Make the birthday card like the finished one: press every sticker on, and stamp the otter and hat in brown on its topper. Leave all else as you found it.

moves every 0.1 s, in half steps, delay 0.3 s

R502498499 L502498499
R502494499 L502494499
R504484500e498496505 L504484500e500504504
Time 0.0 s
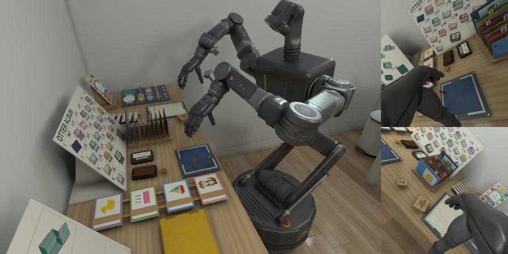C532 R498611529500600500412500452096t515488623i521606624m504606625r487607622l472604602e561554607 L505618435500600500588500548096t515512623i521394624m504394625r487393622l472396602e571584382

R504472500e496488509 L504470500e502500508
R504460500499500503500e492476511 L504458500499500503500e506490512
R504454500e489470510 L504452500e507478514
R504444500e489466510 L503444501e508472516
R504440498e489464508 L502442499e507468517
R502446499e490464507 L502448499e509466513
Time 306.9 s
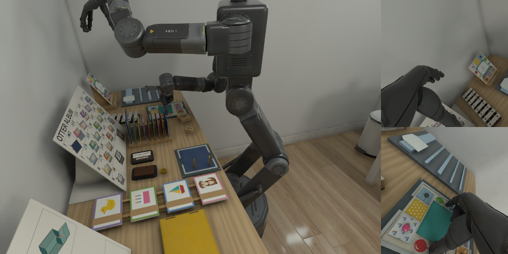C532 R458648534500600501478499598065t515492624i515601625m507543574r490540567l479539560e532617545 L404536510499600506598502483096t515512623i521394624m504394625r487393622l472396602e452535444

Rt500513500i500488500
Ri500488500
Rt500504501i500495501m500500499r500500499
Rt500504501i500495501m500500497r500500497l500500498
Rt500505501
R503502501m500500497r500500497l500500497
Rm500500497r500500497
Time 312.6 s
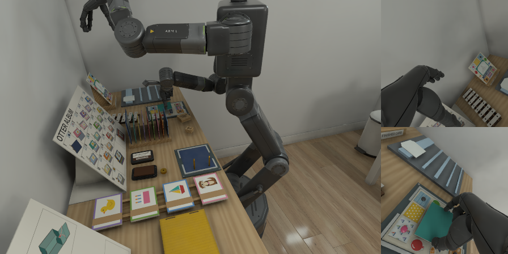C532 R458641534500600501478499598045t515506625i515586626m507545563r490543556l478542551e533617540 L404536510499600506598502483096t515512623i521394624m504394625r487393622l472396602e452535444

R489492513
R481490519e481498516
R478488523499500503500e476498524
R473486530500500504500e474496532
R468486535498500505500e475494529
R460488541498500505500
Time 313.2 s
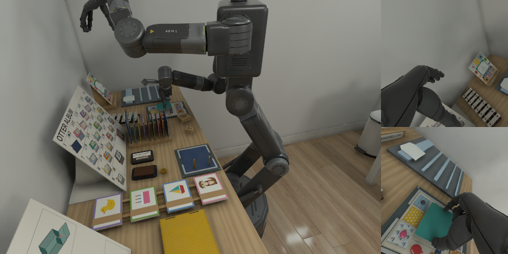C532 R455640537499600501478499598045t515506625i515586626m507545563r490543556l478542551e530617543 L404536510499600506598502483096t515512623i521394624m504394625r487393622l472396602e452535444

R456490545497498508500
R450490551498498510500
R447492555498500510500
R444494556498500510500
R445496558497498511500
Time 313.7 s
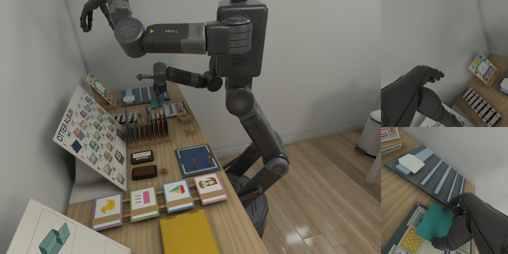C532 R445638547494600499477500597045t515506625i515586626m507545563r490543556l478542551e524615549 L404536510499600506598502483096t515512623i521394624m504394625r487393622l472396602e452535444

R443496559497498511500
R443498559497500511500e470486534
R442498557498500510500
R442498557500500509500e464478544
R443496555e459470555
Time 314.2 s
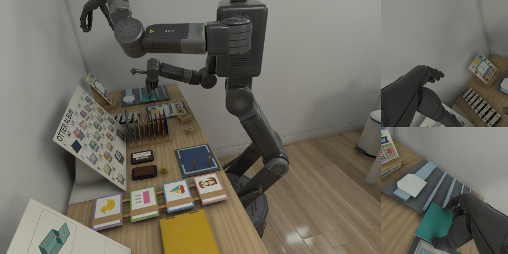C532 R430637561486599496476500597045t515506625i515586626m507545563r490543556l478542551e516612556 L404536510499600506598502483096t515512623i521394624m504394625r487393622l472396602e452535444

R443496559499500503500e454462563
R441498560e452460546
R442498557e453462527
R445498554
R449498549
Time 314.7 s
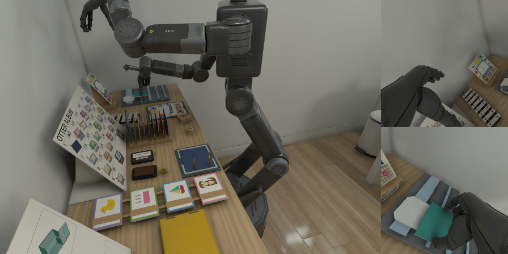C532 R415637576482598496477500597045t515506625i515586626m507545563r490543556l478542551e506604568 L404536510499600506598502483096t515512623i521394624m504394625r487393622l472396602e452535444

R453498545
R460498539
R466500534
R470500529
R475500522
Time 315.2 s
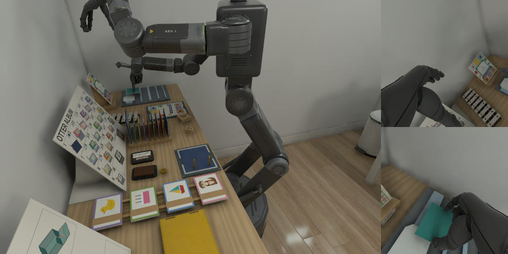C532 R401638589482598495476501597045t515506625i515586626m507545563r490543556l478542551e495596571 L404536510499600506598502483096t515512623i521394624m504394625r487393622l472396602e452535444

R483498515
R491498509
hold
hold
hold
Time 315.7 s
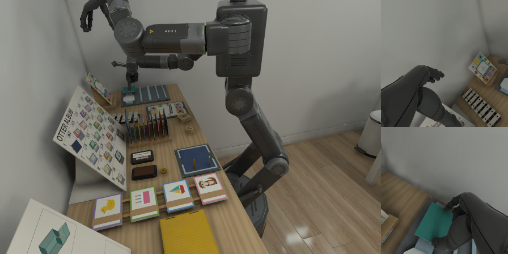C532 R395638596482598495477500597045t515506625i515586626m507545563r490543556l478542551e489590571 L404536510499600505598502483096t515512623i521394624m504394625r487393622l472396602e452535444

hold
hold
R501496497
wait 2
R500504496
R500510496
R499516494
R498514496501500502500
R499510498
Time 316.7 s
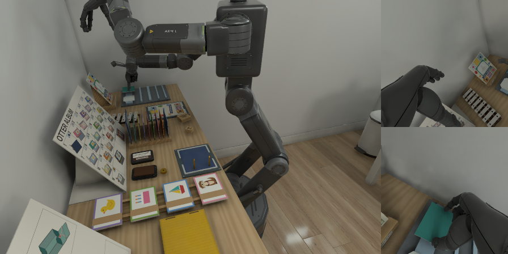C532 R394639596482598495476500597045t515506625i515586626m507545563r490543556l478542551e489590570 L404536510499600505598502483096t515512623i521394624m504394625r487393622l472396602e452535444

R502506499
R504504498
R504502498
hold
hold
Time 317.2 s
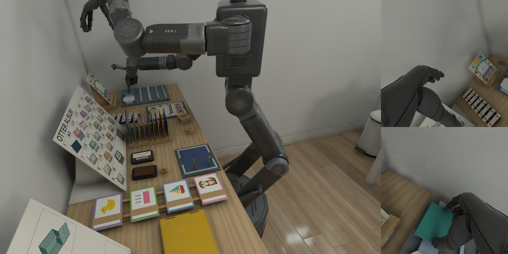C532 R393643595481598495476500597045t515506625i515586626m507545563r490543556l478542551e489590569 L404536510499600505598502483096t515512623i521394624m504394625r487393622l472396602e452535444

hold
R502498499
R502500499
hold
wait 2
Rt500502501i500499501m500499502r500499502l500499501
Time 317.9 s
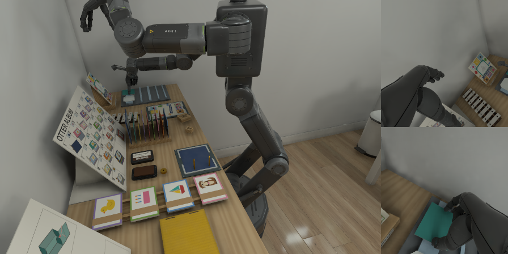C532 R393643595481598496476500597045t515506625i515586626m507545563r490543556l478542551e488590569 L404536510499600505598502483096t515512623i521394624m504394625r487393622l472396602e452535444

Rt500494501i500508501m500498507r500496504l501498505
Rt500488499i500514499m500500508r500498508
Rt500487499i500514498m500500506r500499507
Rt500490498i500509498m500500505l500500502
Rt500497499i500503499r500500502l500500502
Rr500500502
Rt500501500i500499500r500500501l500500502
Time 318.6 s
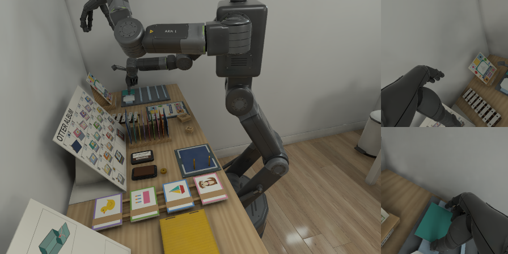C532 R393644595481598496476500597063t515494625i515599625m507544571r490540564l478540556e488590569 L404536510499600505598502483096t515512623i521394624m504394625r487393622l472396602e452535444

hold
hold
R501490497l501499501
R501482497
R502468499
R504460498
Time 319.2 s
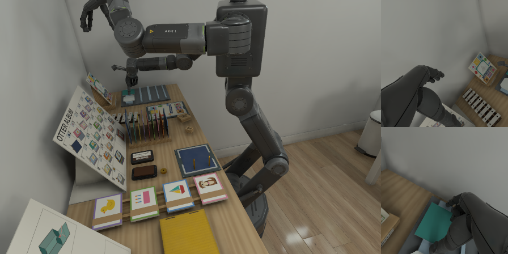C532 R393643595481598496476500597064t515493624i515600625m507544574r490540566l478540559e488590569 L404536510499600505598502483096t515512623i521394624m504394625r487393622l472396602e452535444

R504468498
R504484498
hold
hold
hold
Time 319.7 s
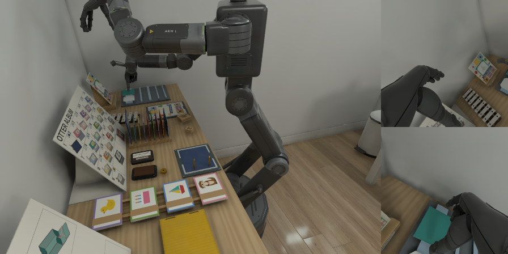C532 R394637595481598496476500597064t515493624i515600625m507544574r490540566l479539559e489590570 L404536510499600505598502483096t515512623i521394624m504394625r487393622l472396602e452535444

hold
Rt500499500i500501500
Rt500497500i500503500
Rt500495499i500504499
Ri500503499
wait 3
